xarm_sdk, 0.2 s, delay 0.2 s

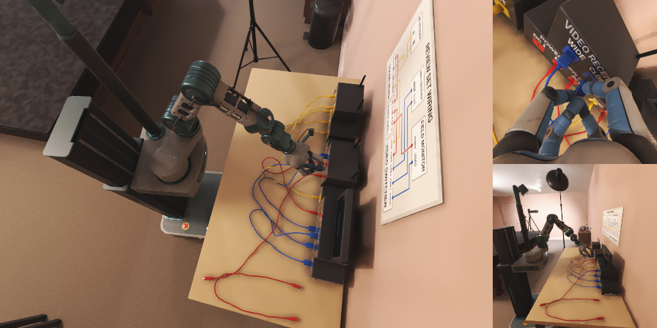R 635 46 105, 61 -14 -78, -10 -99 10, 1, tips 0 -10 158, 31 0 158, 0 10 158, 8 0 142. Base. Camera 506 -336 1064, -13 36 -92, 99 11 -10
arm.set_servo_cartesian([634.8, 46.4, 104.8, 173.0, -38.0, -1.2])
arm.set_gripper_position(6)
arm.move_thumb(0.0, -10.1, 157.9)
arm.move_index(30.9, 0.0, 157.7)
arm.move_middle(0.0, 10.1, 157.7)
arm.move_ring(7.5, 0.0, 142.2)
base.move(0.0, 0.0, 0.0)

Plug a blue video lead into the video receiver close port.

arm.set_servo_cartesian([637.3, 46.4, 104.6, 172.8, -38.1, -1.2])
arm.set_gripper_position(0)
arm.move_thumb(0.0, -3.7, 154.5)
arm.move_index(31.2, 0.0, 157.8)
arm.move_middle(0.0, 1.8, 153.5)
arm.move_ring(6.9, 0.0, 142.8)
